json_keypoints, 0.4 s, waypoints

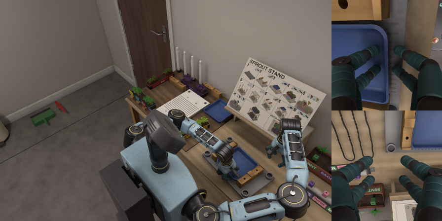R 547 -197 225, 0 1 -100, 9 100 1, 41, tips 19 -29 131, 19 29 131, -19 29 131, -19 -29 131. L 415 -38 43, 18 -3 -98, -98 13 -18, 21, tips 19 18 131, 19 -19 131, -19 -18 131, -19 18 131. Base. Camera -196 -488 1254, 38 61 -70, 79 -61 -10
{"right": {"points": [547.3, -198.9, 345.5, 544.3, -228.0, 225.1, 550.0, -166.9, 225.8], "thumb": [18.6, -28.7, 130.7], "index": [18.6, 28.9, 131.1], "middle": [-18.6, 28.9, 131.1], "ring": [-18.6, -28.9, 131.0]}, "left": {"points": [394.3, -34.5, 161.3, 395.4, -35.4, 39.6, 435.2, -40.7, 46.8], "thumb": [18.7, 18.2, 131.2], "index": [18.6, -18.8, 130.8], "middle": [-18.6, -18.2, 130.9], "ring": [-18.6, 17.6, 130.9]}, "base": [0.0, 0.0, 0.000]}

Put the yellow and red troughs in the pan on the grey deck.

{"right": {"points": [545.3, -197.1, 344.5, 542.0, -229.2, 224.1, 548.3, -162.1, 224.9], "thumb": [18.6, -34.6, 130.7], "index": [18.6, 34.9, 131.1], "middle": [-18.6, 35.0, 131.1], "ring": [-18.6, -35.0, 131.0]}, "left": {"points": [394.8, -33.6, 185.9, 393.2, -34.1, 63.7, 438.3, -39.9, 71.8], "thumb": [18.7, 24.3, 131.3], "index": [18.6, -23.9, 130.8], "middle": [-18.6, -24.2, 130.9], "ring": [-18.6, 23.8, 131.0]}, "base": [0.0, 0.1, 0.000]}
